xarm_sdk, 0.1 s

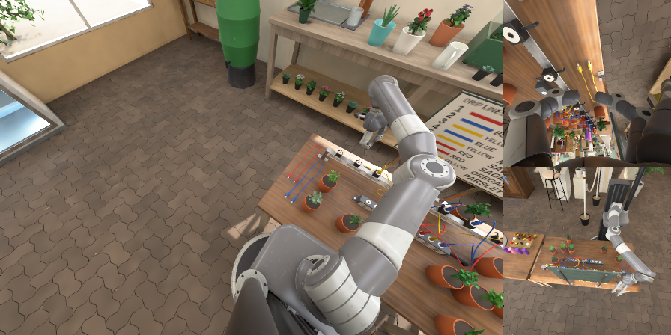R 770 -6 179, -6 -43 -90, 94 -33 9, 24, tips 0 -25 158, 30 125 157, 0 23 160, -30 125 157. Base. Head 35 61. Camera -6 195 858, 40 28 -87, 57 -82 0
arm.set_servo_cartesian([769.6, -5.6, 179.4, 174.0, 25.1, 68.3])
arm.set_gripper_position(136)
arm.move_thumb(0.0, -24.8, 158.4)
arm.move_index(30.3, 124.6, 156.8)
arm.move_middle(0.0, 22.8, 160.0)
arm.move_ring(-30.3, 124.9, 156.6)
base.move(0.0, 0.0, 0.0)
head.move(35.1, 60.8)

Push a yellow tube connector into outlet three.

arm.set_servo_cartesian([774.6, -37.6, 137.4, 176.4, 27.3, 71.4])
arm.move_thumb(0.0, -24.7, 158.4)
arm.move_index(30.3, 124.8, 156.6)
arm.move_middle(0.0, 23.3, 160.2)
